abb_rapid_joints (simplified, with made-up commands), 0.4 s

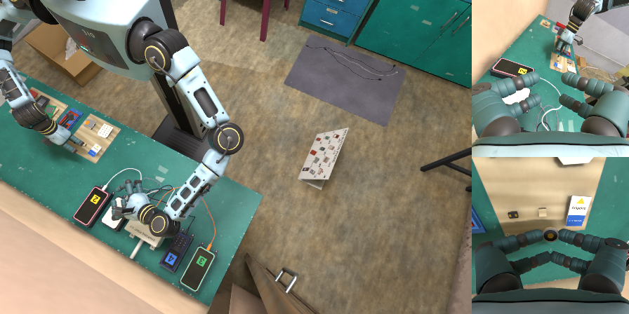R joints 44 50 -76 115 54 -72 -26, 386 -138 849, 9 15 -98, 0 99 15, 16, tips 19 -16 108, 19 16 109, -19 6 107, -19 -6 107. L joints 26 56 -38 81 135 -77 15, 453 201 986, -4 -96 -29, -93 -8 36, 26, tips 19 21 109, 19 -21 109, -19 -21 109, -19 20 109. Torso joints 774. Base. Camera 402 613 1774, -29 -15 -95, -46 89 -1
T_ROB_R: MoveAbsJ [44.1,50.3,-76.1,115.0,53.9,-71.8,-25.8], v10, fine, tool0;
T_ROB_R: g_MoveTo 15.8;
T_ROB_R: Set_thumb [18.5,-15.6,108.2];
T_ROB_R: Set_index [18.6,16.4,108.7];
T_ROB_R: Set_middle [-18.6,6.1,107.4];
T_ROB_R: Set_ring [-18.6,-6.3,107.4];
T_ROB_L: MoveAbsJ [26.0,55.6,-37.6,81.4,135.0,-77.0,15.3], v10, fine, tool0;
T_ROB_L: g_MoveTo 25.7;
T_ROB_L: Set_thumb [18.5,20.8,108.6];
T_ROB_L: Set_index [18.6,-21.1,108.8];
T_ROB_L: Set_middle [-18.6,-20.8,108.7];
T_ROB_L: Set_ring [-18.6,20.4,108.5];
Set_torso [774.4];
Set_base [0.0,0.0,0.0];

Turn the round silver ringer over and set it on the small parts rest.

T_ROB_R: MoveAbsJ [45.3,44.2,-78.9,109.9,53.3,-81.1,-24.1], v80, fine, tool0;
T_ROB_R: g_MoveTo 0.9;
T_ROB_R: Set_thumb [18.5,-13.2,107.0];
T_ROB_R: Set_index [18.6,11.8,106.1];
T_ROB_R: Set_middle [-18.6,3.6,105.5];
T_ROB_R: Set_ring [-18.6,-3.8,105.5];
T_ROB_L: MoveAbsJ [24.8,58.5,-36.3,79.1,138.3,-79.8,18.6], v80, fine, tool0;
T_ROB_L: g_MoveTo 26.1;
T_ROB_L: Set_thumb [18.6,20.9,108.6];
T_ROB_L: Set_index [18.6,-20.8,108.7];
T_ROB_L: Set_middle [-18.6,-21.1,108.5];
T_ROB_L: Set_ring [-18.6,20.5,108.2];
